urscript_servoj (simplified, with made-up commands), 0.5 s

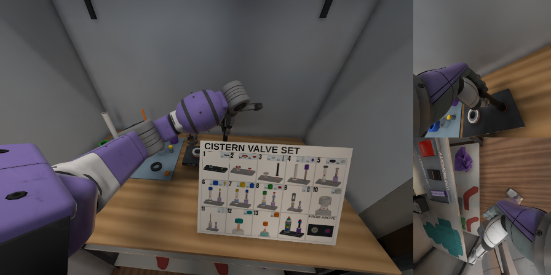R joints -22 30 -9 104 -101 43 -116, 140 -107 677, 11 99 -12, 17 -14 -97, 96, tips 15 -12 123, 21 106 124, 4 106 125, -13 107 122. L joints 87 38 -51 91 29 -101 72, 613 266 992, 0 1 -100, -75 -66 -1, 16, tips 15 -28 125, 24 -59 126, 6 -60 126, -10 -40 66. Torso joints 440. Base. Head 35 37. Camera 154 50 1337, 65 45 -61, 57 -82 0
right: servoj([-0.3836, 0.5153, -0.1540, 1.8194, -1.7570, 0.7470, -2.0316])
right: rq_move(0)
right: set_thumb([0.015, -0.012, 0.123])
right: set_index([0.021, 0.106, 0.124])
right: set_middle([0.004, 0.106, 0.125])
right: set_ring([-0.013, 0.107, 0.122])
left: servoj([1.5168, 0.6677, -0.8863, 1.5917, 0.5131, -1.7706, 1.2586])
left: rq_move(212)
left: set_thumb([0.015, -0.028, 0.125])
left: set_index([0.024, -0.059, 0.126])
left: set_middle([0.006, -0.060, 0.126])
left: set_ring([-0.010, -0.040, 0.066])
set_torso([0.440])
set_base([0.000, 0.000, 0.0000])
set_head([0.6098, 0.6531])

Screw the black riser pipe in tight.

right: servoj([-0.3823, 0.5152, -0.1542, 1.8166, -1.7549, 0.7479, -2.0334])
left: servoj([1.4730, 0.8370, -0.8523, 1.6373, 0.8230, -1.3720, 0.6615])
left: rq_move(255)
left: set_thumb([0.018, -0.054, 0.115])
left: set_index([0.021, -0.047, 0.121])
left: set_middle([0.005, -0.049, 0.121])
left: set_ring([-0.010, -0.040, 0.061])
